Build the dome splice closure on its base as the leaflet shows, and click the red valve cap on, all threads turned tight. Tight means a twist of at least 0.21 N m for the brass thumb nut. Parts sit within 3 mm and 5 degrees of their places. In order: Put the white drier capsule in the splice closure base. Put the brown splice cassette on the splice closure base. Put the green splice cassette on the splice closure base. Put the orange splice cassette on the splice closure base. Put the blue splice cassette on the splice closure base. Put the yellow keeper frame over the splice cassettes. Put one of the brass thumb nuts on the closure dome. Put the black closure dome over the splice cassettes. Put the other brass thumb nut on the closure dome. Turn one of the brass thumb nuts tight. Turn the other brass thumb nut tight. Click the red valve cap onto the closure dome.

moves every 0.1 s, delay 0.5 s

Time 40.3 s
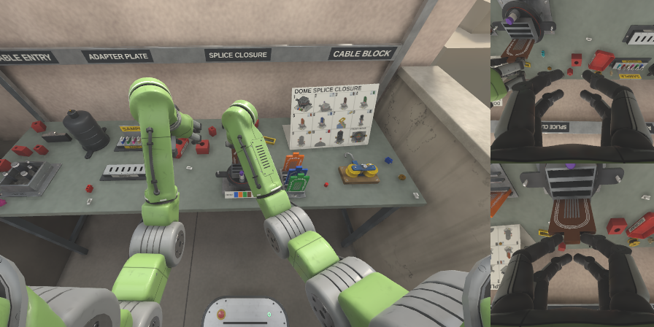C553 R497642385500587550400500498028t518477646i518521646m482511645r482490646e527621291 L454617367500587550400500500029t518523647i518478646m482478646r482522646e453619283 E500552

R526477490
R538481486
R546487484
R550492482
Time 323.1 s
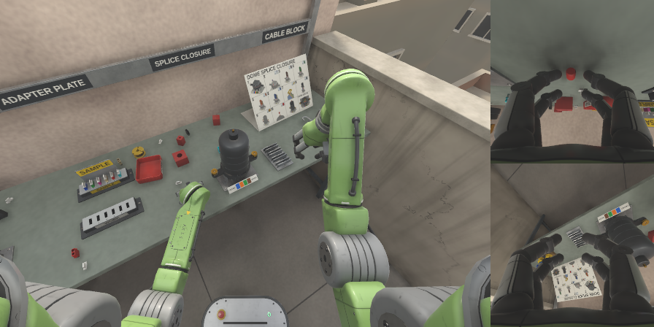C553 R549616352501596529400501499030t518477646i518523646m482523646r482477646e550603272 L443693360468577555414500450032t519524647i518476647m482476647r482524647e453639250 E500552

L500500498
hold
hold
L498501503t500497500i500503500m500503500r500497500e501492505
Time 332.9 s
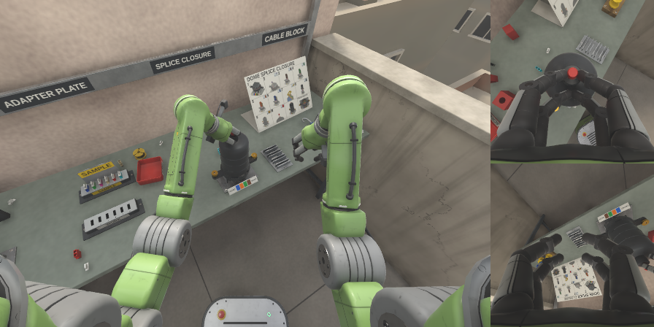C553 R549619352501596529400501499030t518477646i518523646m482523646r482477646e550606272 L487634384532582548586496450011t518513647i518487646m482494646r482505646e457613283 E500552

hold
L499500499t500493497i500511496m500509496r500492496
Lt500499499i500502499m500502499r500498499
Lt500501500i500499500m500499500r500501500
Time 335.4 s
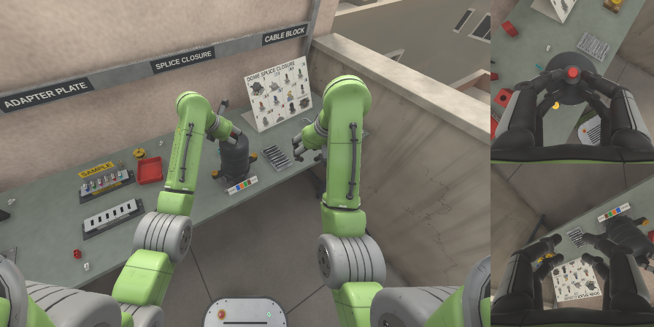C553 R549619352501596529400501499030t518477646i518523646m482523646r482477646e550606272 L487633384530584545586496450023t518519647i518481647m482481647r482520647e458611285 E500552

L501489500486500510500
L501493500489500509500
L500497499492500506500e508482516
L500498499496500503500
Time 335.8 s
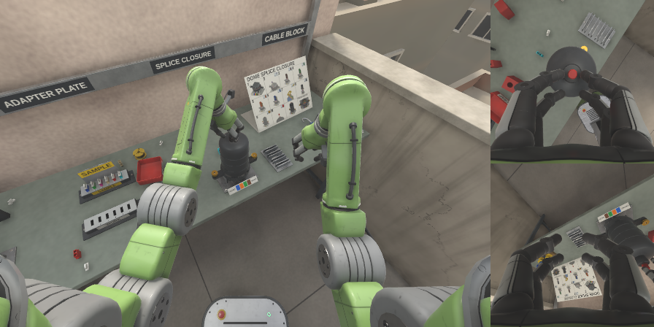C553 R549619351501596529400501499030t518477646i518523646m482523646r482477646e550606272 L487628384518595526587498450023t518519647i518481647m482481647r482520647e462598295 E500552

hold
L499499498
hold
hold
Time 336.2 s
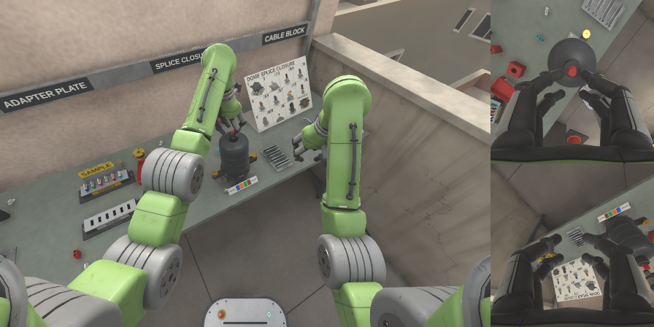C553 R549619351501596529400501499030t518477646i518523646m482523646r482477646e550606271 L487625384504600508587500450023t518519647i518481647m482481647r482520647e467583305 E500552

Lt500496500i500505500m500505500r500495500
Lt500495500r500494500
Lt500495500i500505500m500505500r500494500
Lt500495500i500505500m500505500r500494500
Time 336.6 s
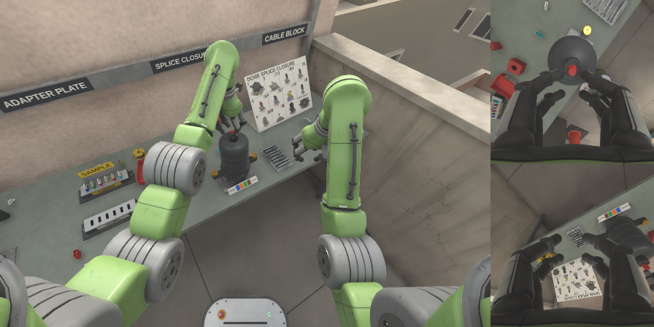C553 R549619351501596529400501499030t518477646i518523646m482523646r482477646e550606271 L487625384503600506587500450023t518519647i518481647m482481647r482520647e468581307 E500552

Lt500495500i500505500m500505500r500494500
Lt500495500i500505500m500505500r500494500
Lt500495500i500505500m500505500r500494499
Lt500495500i500505500m500505500r500494499
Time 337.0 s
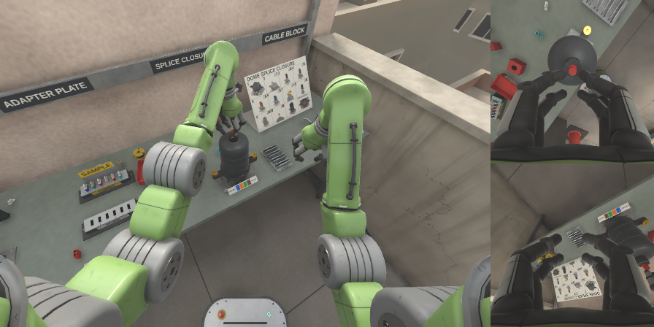C553 R549619351501596529400501499030t518477646i518523646m482523646r482477646e550606271 L487625384503600506587500450015t518516647i518484647m482485647r482516647e468581307 E500552

Lt500495500i500505500m500505500
Lt500496498i500507497m500507497r500493497
Lt500487494i500520490m500520490r500480490
Lt500489495i500517492m500517492r500483492
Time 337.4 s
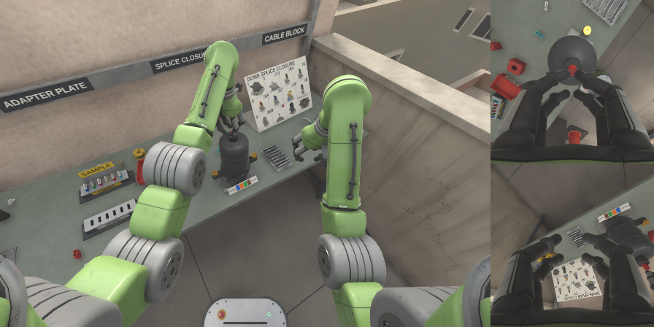C553 R549619351501596529400501499030t518477646i518523646m482523646r482477646e550606271 L487625384503600506587500450004t518510647i518490647m482490647r482509647e468581307 E500552

L500500499t500497499i500505498m500506498r500494498
L500501499m500505498
Lr500495498
L499501498t500497498
hold
L499500498t500497498i500505497m500505497
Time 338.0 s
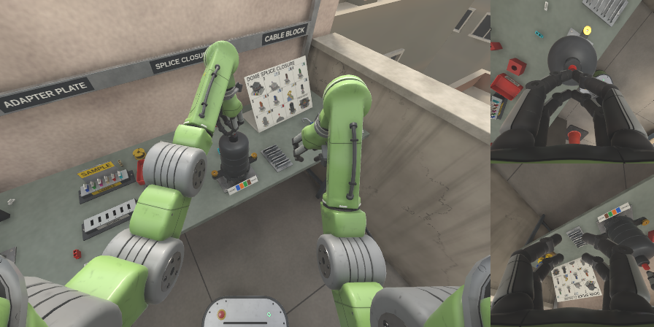C553 R549619351501596529400501499030t518477646i518523646m482523646r482477646e550606271 L487625384503600506587500450000t518505646i518494646m482494647r482505646e468581307 E500552

Li500504498
hold
Lt500498499r500495498
Lr500496498
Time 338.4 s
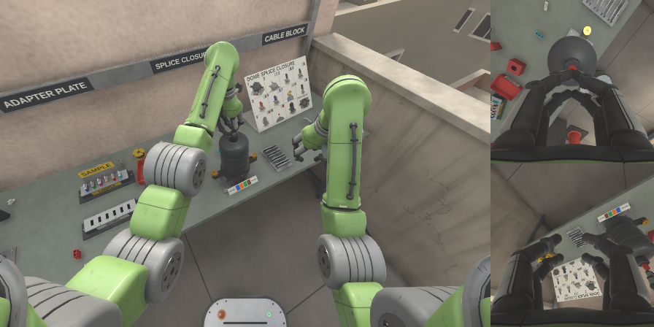C553 R549619351501596529400501499030t518477646i518523646m482523646r482477646e550606271 L487626384503600506587500450000t518506647i518493647m482493647r482505647e468581307 E500552

Lm500505498
L500500499
L500503499
L499506498r500496498
L499507498
L499508498t500495497i500507497m500508496r500493496
L500510498t500493497i500509496m500510495r500490495
L500513498t500492497i500510496m500512495r500489495
L500515498t500491496i500511496m500513494r500488494
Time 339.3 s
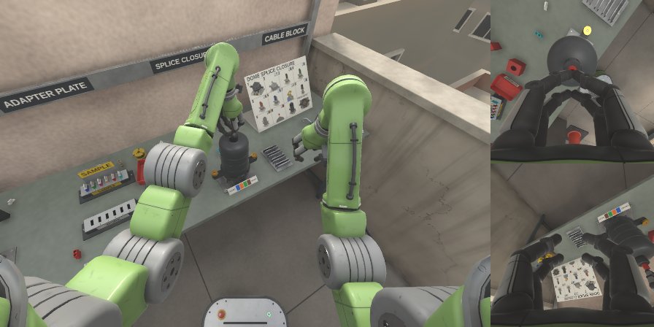C553 R549619351501596529400501499030t518477646i518523646m482523646r482477646e550606271 L487626384503600506587500450000t518506646i518494646m482493647r482505646e468582307 E500552

L499517498t500490496i500511496m500514494r500486494
L498520498t500489496i500512496m500515493r500485493
L497521498t500488495i500513495m500517492r500483492
L497524498t500487495i500515495m500519491r500482491
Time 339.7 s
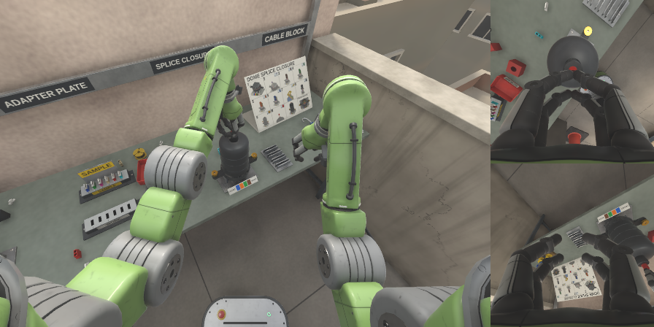C553 R549619352501596529400501499030t518477646i518523646m482523646r482477646e550606272 L487628385503600507587501450000t518507646i518495645m482493646r482505646e468583308 E500552

L497525498t500486494i500516494m500520490r500481490
L497526498i500517494m500521490r500480490
L496527498t500485494i500518493m500522489r500478489
L496528498t500484493i500519492m500523487r500477487
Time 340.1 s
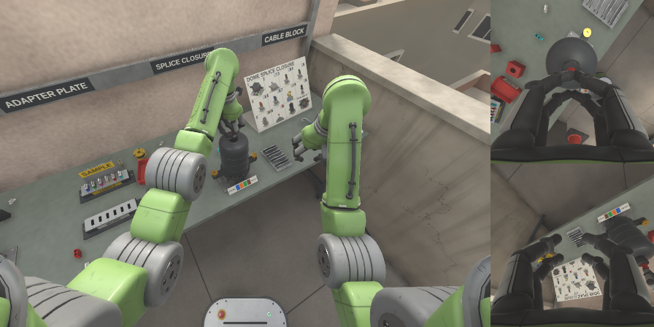C552 R549619352501596529400501499030t518477646i518523646m482523646r482477646e549606273 L488628386504600509587501450000t518506646i518497643m482494646r482505646e467584308 E500552

Lt500483492i500520491m500524486r500476486
L496529498t500482492i500521491m500525485r500475485
Lt500482491i500522490m500526484r500474484
L496529499t500481491i500523489m500528483r500473483
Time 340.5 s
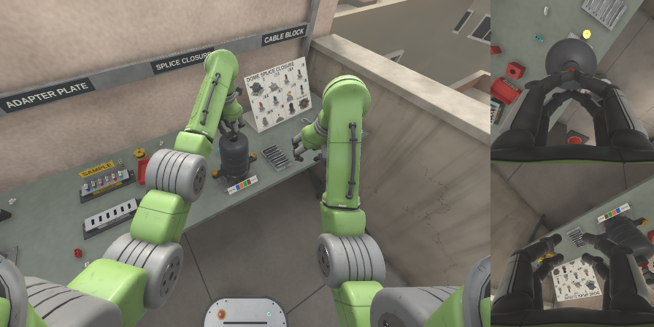C552 R549619352501596529400501499030t518477646i518523646m482523646r482477646e549606274 L488629387505599510587501450000t518506645i518497643m482494646r482505646e467585309 E500552

Lt500480490i500524488r500472482
Li500525487m500530481r500471481
Lt499478489i500526487r500470481
Lt499477488i500526486m500532479r500469479
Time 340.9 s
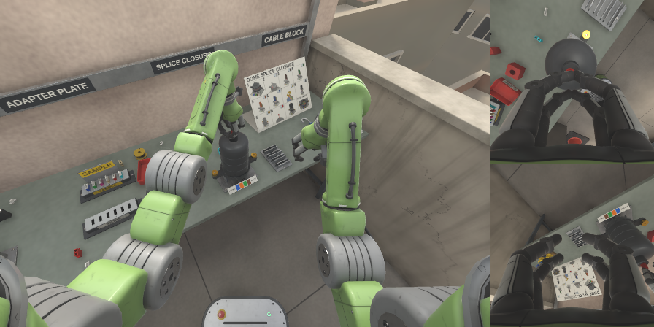C552 R549619353501596529400501499030t518477646i518523646m482523646r482477646e549606274 L488629387505599511587501450000t519506645i518497642m482494647r482504646e467586309 E500552

Li500527485m500533478r500468478
Lt500476487i500528485r500467478
L494529498t500475486i500529483m500534476r500466476
L494530498i500530483m500535476
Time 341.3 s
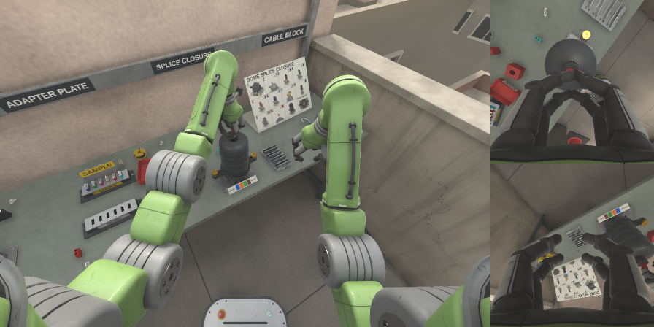C552 R549619353501596529400501499030t518477646i518523646m482523646r482477646e549606274 L488629387505599511587501450000t519506645i518498642m482494646r482504646e467586309 E500552

L493530498
L493531498
L493532498
L492532498
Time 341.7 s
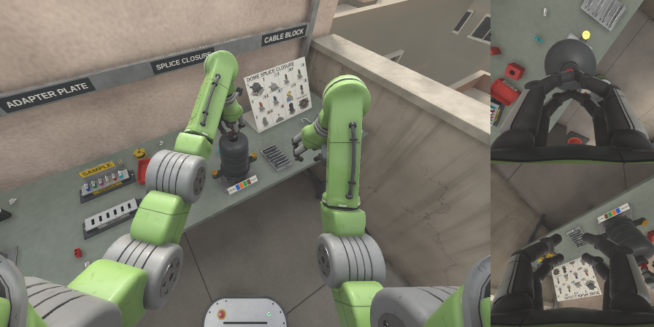C552 R549619353501596529400501499030t518477646i518523646m482523646r482477646e549606274 L488629387506599511587501450000t519506645i518498642m482494646r482504646e467586309 E500552

hold
hold
hold
hold
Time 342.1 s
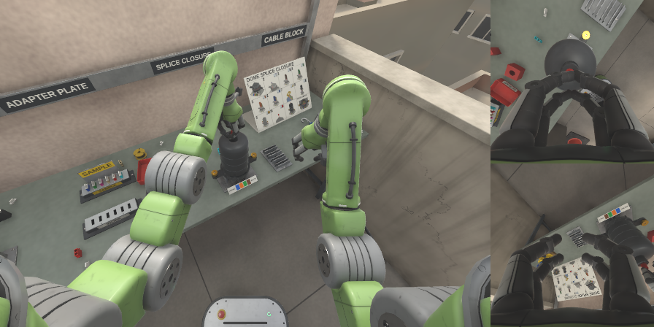C552 R549619353500596529400501499030t518477646i518523646m482523646r482477646e549606274 L488629387506599511586501450000t519506645i518498642m482495646r482504646e466586308 E500552

hold
L492533498
hold
L492534498
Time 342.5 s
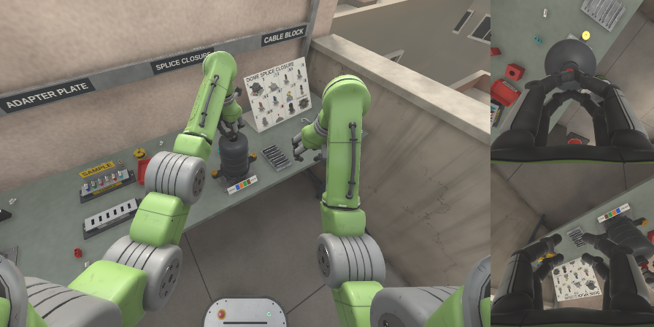C552 R549619353500596529400501499030t518477646i518523646m482523646r482477646e549606274 L488629387506599511586500450000t519506645i518498642m482495646r482504646e466586308 E500552

L492535498
L491536498
hold
L491537498
hold
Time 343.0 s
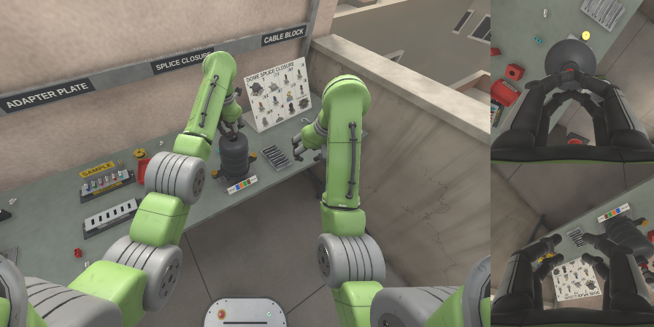C552 R549619353500596529400501499030t518477646i518523646m482523646r482477646e549606275 L488629387506599512586500450000t519506645i518498642m482495646r482504646e466586308 E500552

L490538498
hold
hold
Lt499475486
hold
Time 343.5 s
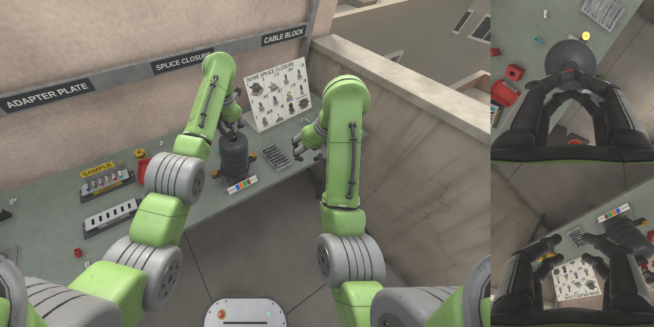C552 R549619353500596529400501499030t518477646i518523646m482523646r482477646e549606275 L487629387507599512586500450000t519506645i518498642m482495646r482504646e465587309 E500552

hold
L493533499
L494528499
L495523499
L496517499
L497511499
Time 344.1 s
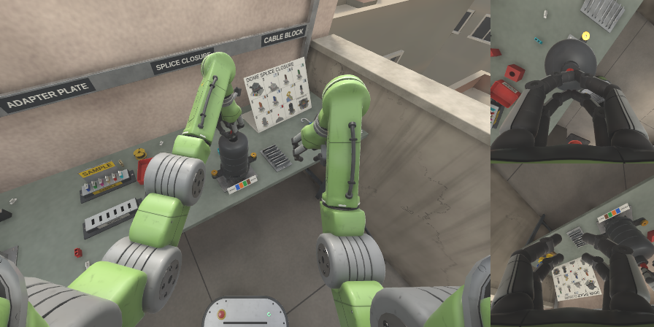C552 R549619353500596529400501499030t518477646i518523646m482523646r482477646e549606275 L487629387507599512586500449000t520506645i518498641m482495646r482504646e465587309 E500552

L498506498
L498501498
L499496498
L499493497
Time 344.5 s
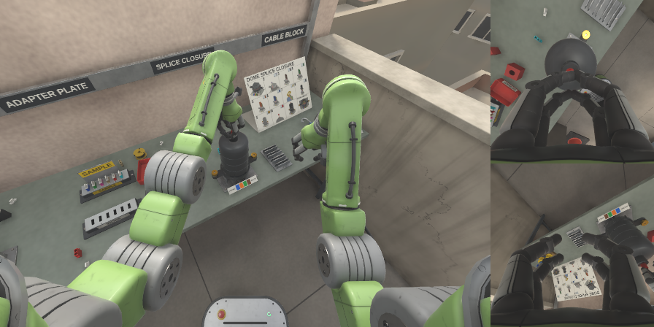C552 R549619352501596529400501499030t518477646i518523646m482523646r482477646e549606274 L488629386506599510586500450000t520506645i518498642m482495646r482504646e466586308 E500552

L499490497t499473484e501496503
L500487497e501497504
L500488498i500529481e501496504
L500491499e501495503
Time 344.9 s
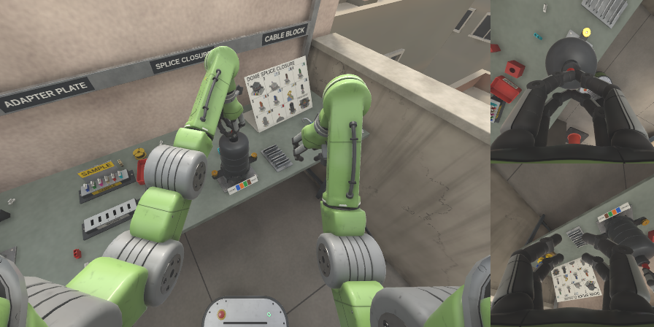C553 R549619352501596529400501499030t518477646i518523646m482523646r482477646e550605272 L488627385504600507587500450000t519508647i518499643m482495646r482504646e467582307 E500552

L499494499e500496502
Lt500476486i500525484m500531479r500469479e500498502
Lt500482491i500516491m500522487r500478487
Lt500490495i500507497m500513493r500488493
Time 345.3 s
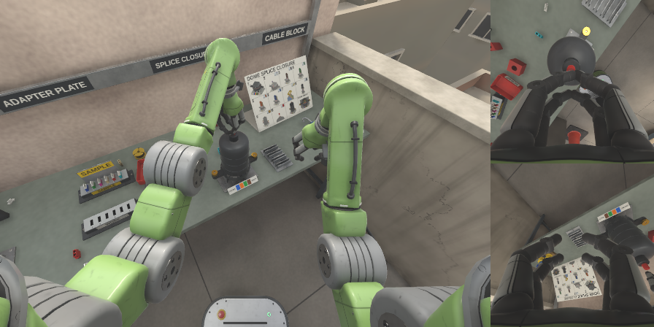C553 R549618351501596529400501499030t518477646i518523646m482523646r482477646e550605271 L488623384503600506587500450000t519508647i518499643m482495646r482504646e468580307 E500552

Lt500497498i500497501m500503498r500498498
Li500497501m500503498
Lt500497498m500503498
Lm500503498r500497498
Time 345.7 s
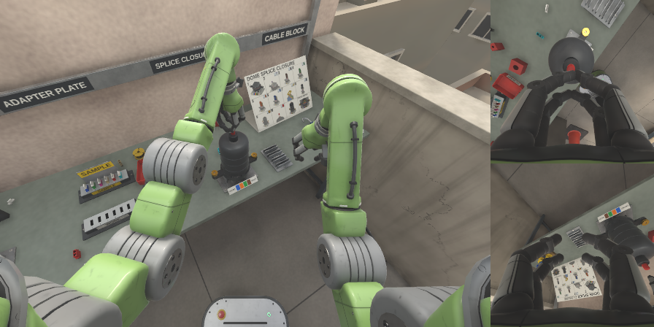C553 R549619351501596529400501499030t518477646i518523646m482523646r482477646e550605271 L488621384503600506587500450000t519508647i518499643m482494646r482504646e468578308 E500552

hold
L499500498
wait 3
Lt500502501i500495502m500498501r500502501
Lt500527506i500470508m500475506r500527507
Lt500564500i500433503m500442503r500558504
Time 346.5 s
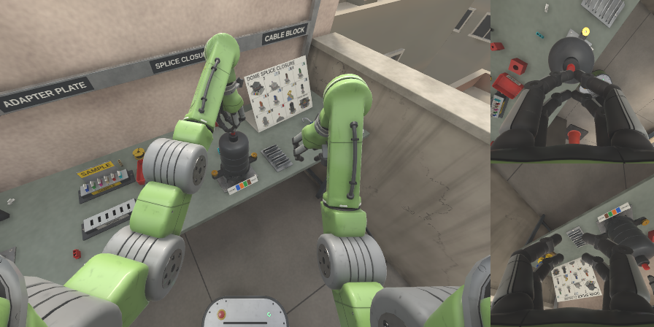C553 R549619351501596529400501499030t518477646i518523646m482523646r482477646e550605271 L488621384503600506587500450000t519508646i518495644m482493646r482506645e468579308 E500552

Lt500580487i500415487m500420491r500584488
Lt500566476m500430480r500568482
L500500498t499535480i500464482m500458481r500541481
Li500483487m500479485r500518487
Li500490492m500490492r500510491
Lt500500498i500494494r500508493
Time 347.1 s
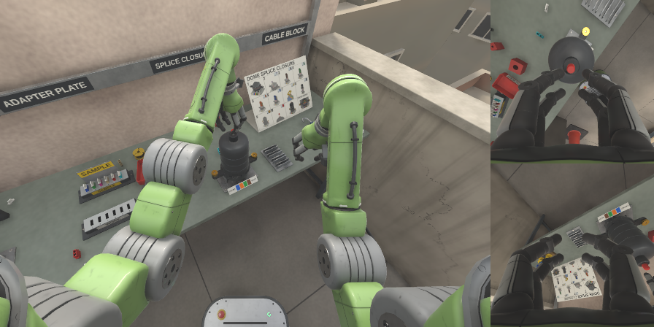C553 R549619351501596529400501499030t518477646i518523646m482523646r482477646e550605271 L488621384503600506587500450051t519535653i518468652m482471652r482529652e468579308 E500552

Lt500502497i500495496
Lt500501498i500499499m500497497
Lm500499498r500503497
L500504500499500500500m500500499
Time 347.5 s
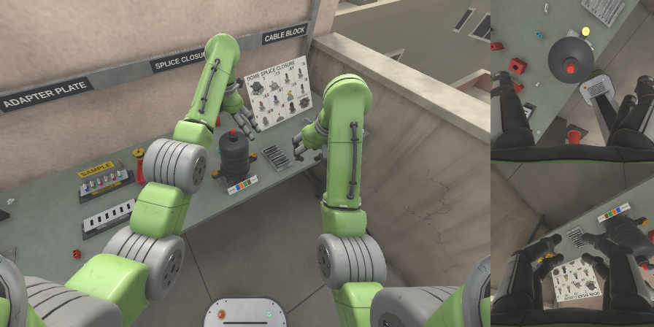C553 R549619351501596529400501499030t518477646i518523646m482523646r482477646e550605271 L488621384503600506587500450126t518600630i518402634m482401633r482595635e468579308 E500552

L500510503498500501500i500501500m500500499
L501518506498500501500r500502497
L502524507497500502500
L502526506497500501500
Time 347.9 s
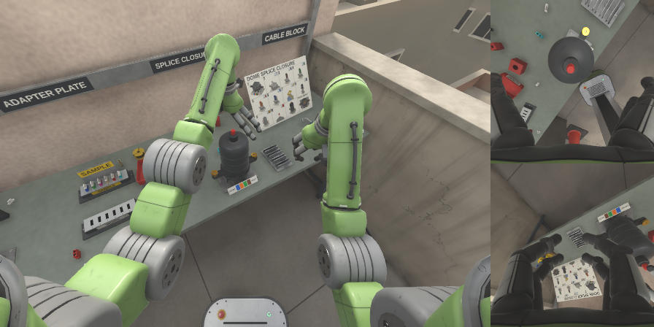C553 R549619351501596529400501499030t518477646i518523646m482523646r482477646e550605271 L488621384503600506587500450126t518602627i518396628m482397629r482601631e468579308 E500552

L502525504498500501500
L500523502
L500522499
L499522498
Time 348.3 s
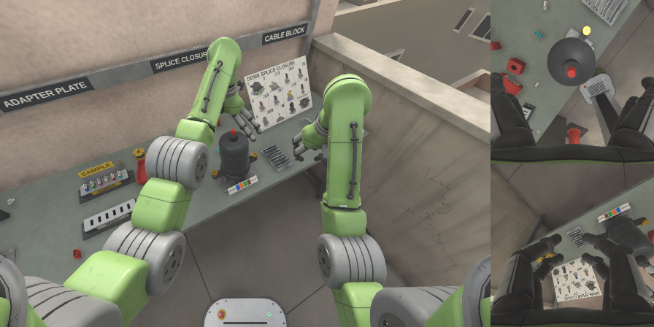C553 R549619351501596529400501499030t518477646i518523646m482523646r482477646e550605272 L488625386502600503587500450126t518601627i518398629m482401633r482599632e469579310 E500552

L499522498
L499518499
L499514499
L500508499
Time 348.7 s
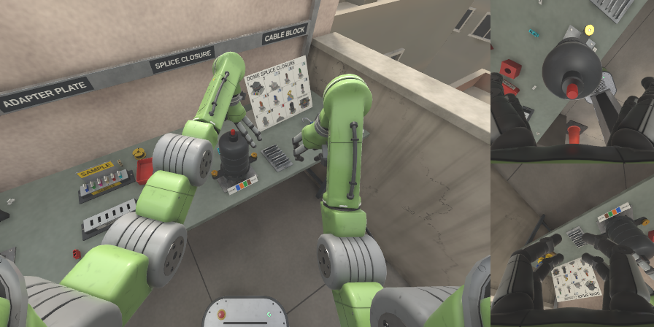C553 R549619351501596529400501499030t518477646i518523646m482523646r482477646e550605271 L489637388500600499587500450126t518601627i518398629m482402633r482598633e470582313 E500552

Re500499502 L500503498e500506501
hold
hold
hold
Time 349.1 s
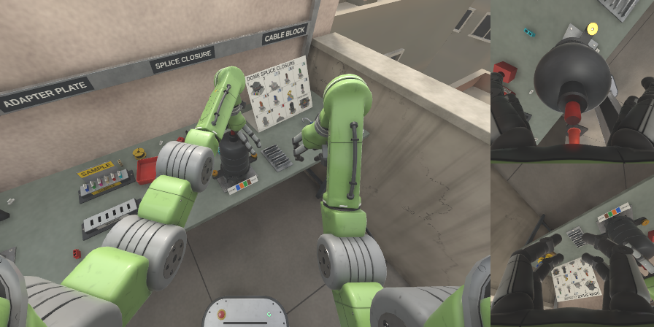C553 R549619351501596529400501499030t518477646i518523646m482523646r482477646e550605271 L489646388500600500587500450126t518601627i518398629m482402633r482598633e470587313 E500552

hold
L499500498
L499503498
L499505498
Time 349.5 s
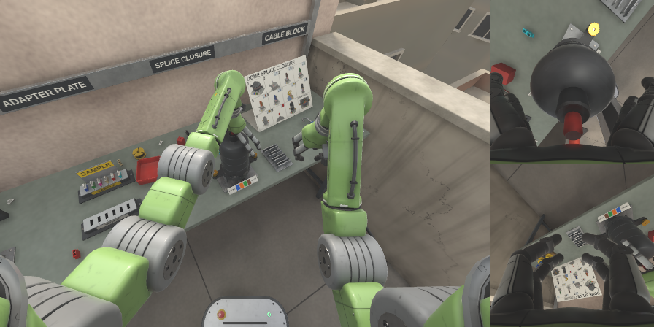C553 R549618351501596529400501499030t518477646i518523646m482523646r482477646e550604271 L489648388500600500587500450126t518601627i518398629m482402633r482598633e470589313 E500552

L499506499
L499506499
L500506498
L500507498
L499507498
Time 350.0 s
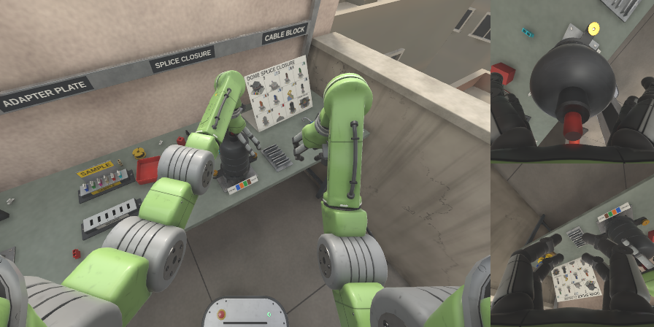C553 R549618351501596529400501499030t518477646i518523646m482523646r482477646e550605271 L489648388500600500587500450126t518601627i518398629m482402633r482598633e470589313 E500552

L499506498
L498508498
L498511498
L498514498
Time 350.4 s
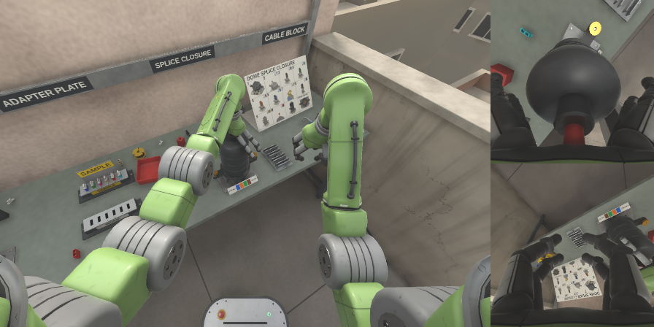C553 R549618351501596529400501499030t518477646i518523646m482523646r482477646e550605271 L489651388500600500587500450126t518601627i518398629m482402633r482598633e470590313 E500552

L498516497
L498519496
L497522496
L497523496
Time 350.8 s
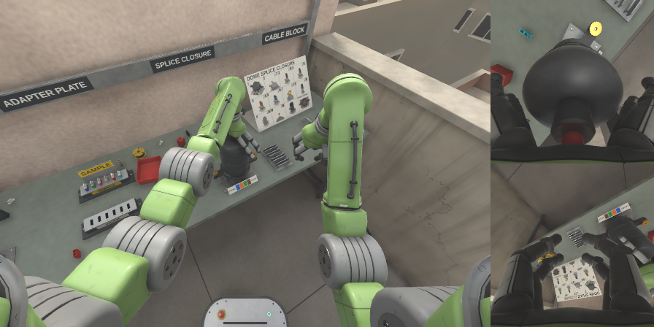C553 R549618352501596529400501499030t518477646i518523646m482523646r482477646e550605272 L489652389500600501587500450126t518601627i518398629m482402633r482598633e470591314 E500552

L497525496
L497526496
hold
L497527495
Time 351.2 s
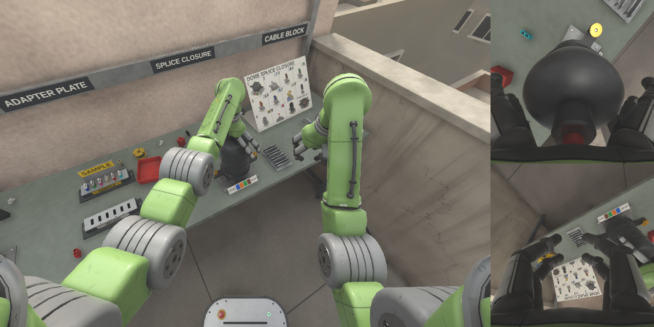C552 R549618352501596529400501499030t518477646i518523646m482523646r482477646e550605273 L489653390501600502587500450126t518601627i518398629m482402633r482598633e470591315 E500552

L497528495
hold
hold
hold
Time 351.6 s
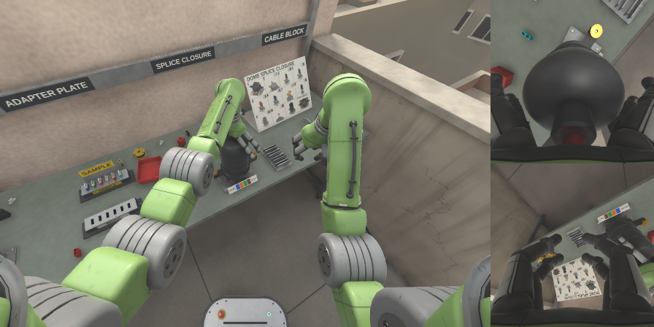C552 R549618353501596529400501499030t518477646i518523646m482523646r482477646e550605274 L489653391501600503587501450126t518601627i518398629m482402633r482598633e470592316 E500552

hold
hold
L497529495
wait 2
L497522495
L497515495
L498505496
L498494497
L499482497
L499471498
L500463497
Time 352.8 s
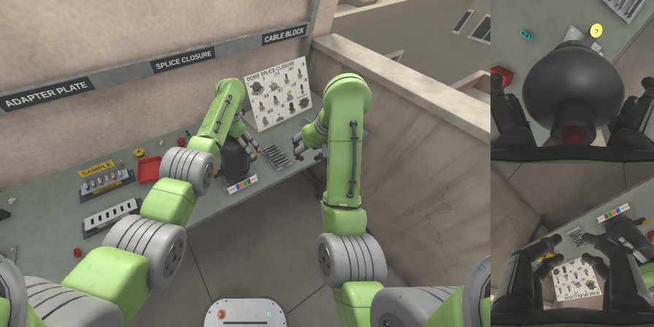C552 R549618352501596529400501499030t518477646i518523646m482523646r482477646e549605274 L489653391500600502587501450126t518601627i518398629m482402633r482598633e470591316 E500552

L500459496
L500457497e501475503
L499458498500500500500e500478502
L495461492503500498500e495491492
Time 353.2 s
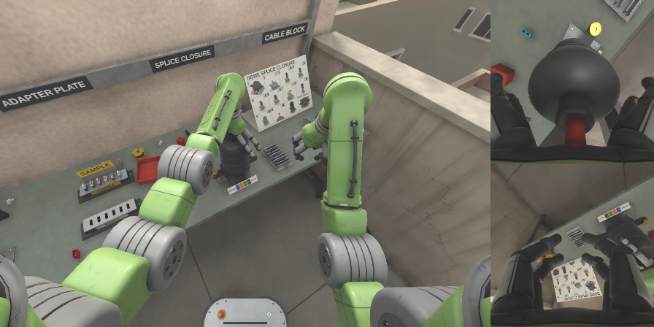C553 R549618351501596529400501499030t518477646i518523646m482523646r482477646e550604271 L489648388500600500587500450126t518601627i518398629m482402633r482598633e470589312 E500552

L490466484508500495500
L485476475512500493500
L482484470514500492500
L481489468514500491500
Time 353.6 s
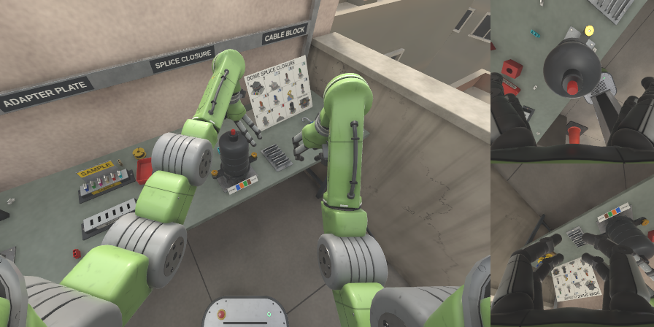C553 R549618351501596529400501499030t518477646i518523646m482523646r482477646e550605272 L489631388500600501587500450126t518601627i518398629m482402633r482598633e470580313 E500552

L482491469514500491500
L485493475511500493500
L489495482508500495500
L495497490504500497500
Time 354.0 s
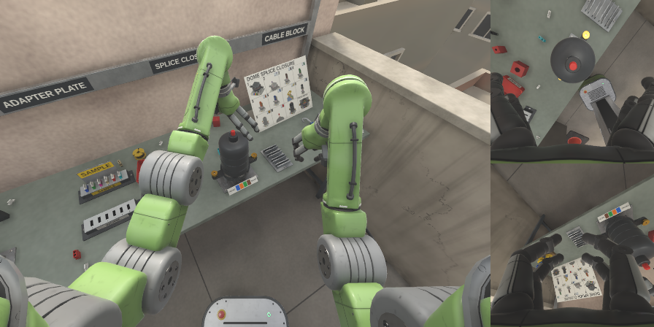C553 R549619351501596529400501499030t518477646i518523646m482523646r482477646e550605271 L485619381508599514587500450126t518602627i518398629m482402633r482598633e466583303 E500552

Le498509499
hold
L500501499500500500500
hold
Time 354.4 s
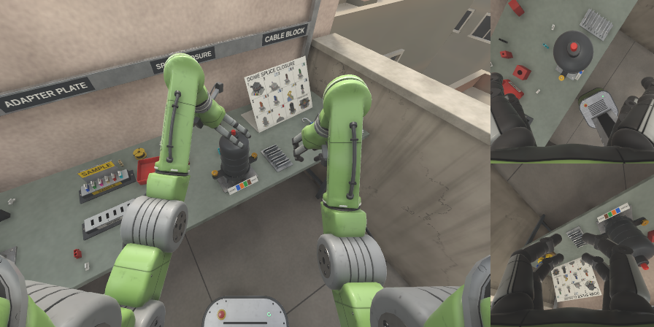C553 R549619352501596529400501499030t518477646i518523646m482523646r482477646e550605272 L479615371519593533587500450126t518602627i518398629m482402633r482598633e459596286 E500552

L499499498
hold
hold
hold
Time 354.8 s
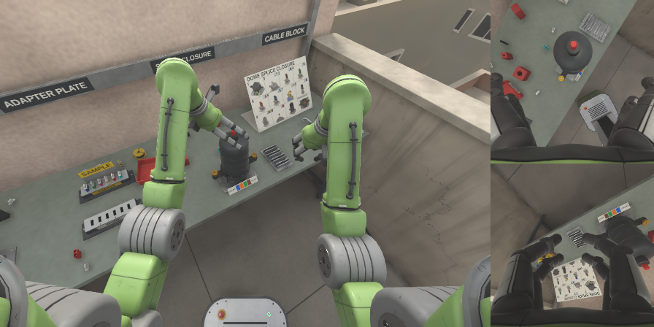C553 R549619352501596529400501499030t518477646i518523646m482523646r482477646e550605272 L478615370520591535587500450126t518601627i518398629m482402633r482598633e457599283 E500552

L500499500
hold
hold
hold
hold
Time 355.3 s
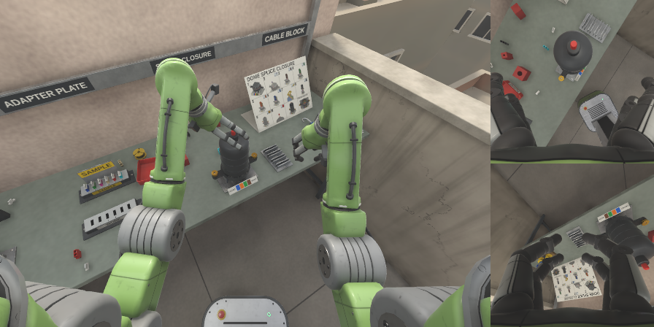C553 R549619352501596529400501499030t518477646i518523646m482523646r482477646e550605272 L478615369520591535587500450126t518601627i518398629m482402633r482598633e457599283 E500552

hold
hold
hold
hold
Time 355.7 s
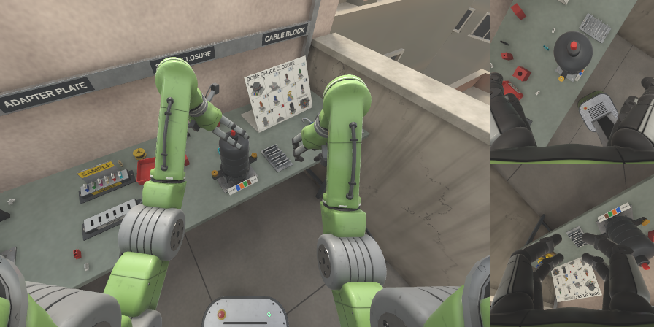C553 R549619352501596529400501499030t518477646i518523646m482523646r482477646e550605272 L478615370520591535587500450126t518601627i518398629m482402633r482598633e457599283 E500552

hold
hold
hold
hold
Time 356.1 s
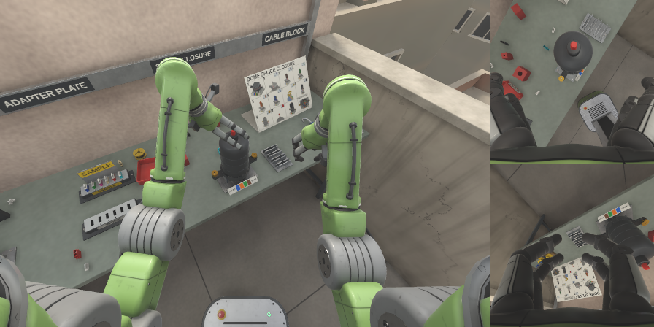C553 R549619352501596529400501499030t518477646i518523646m482523646r482477646e550605272 L478615370520591535587500450126t518601627i518398629m482402633r482598633e457599283 E500552

hold
